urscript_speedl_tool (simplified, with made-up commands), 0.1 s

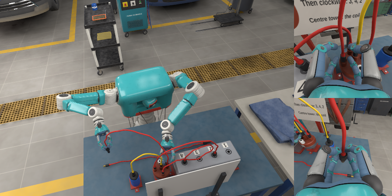R -285 968 564, 36 36 -86, -76 64 -5, 14, tips 0 -8 119, 10 0 120, 0 20 123, -19 0 122. L 47 1052 503, -6 24 -97, -74 -67 -12, 37, tips 0 26 123, 26 0 123, 0 -24 123, -26 0 123. Base. Camera 1213, -5 72 69, 100 6 0

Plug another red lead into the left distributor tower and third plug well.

right: speedl(in_tool([-0.018, -0.024, -0.001, 0.02, -0.03, -0.01]), a=5)
right: rq_move(255)
right: set_thumb([0.000, 0.000, 0.000])
right: set_index([0.000, 0.000, 0.000])
right: set_middle([0.000, 0.000, 0.000])
right: set_ring([0.000, 0.000, 0.000])
left: speedl(in_tool([-0.006, -0.005, -0.097, 0.01, -0.06, 0.06]), a=5)
left: rq_move(164)
left: set_thumb([0.000, 0.022, 0.000])
left: set_index([0.022, 0.000, -0.001])
left: set_middle([0.000, -0.030, 0.004])
left: set_ring([-0.022, 0.000, 0.000])
set_base([0.000, 0.000, 0.00])
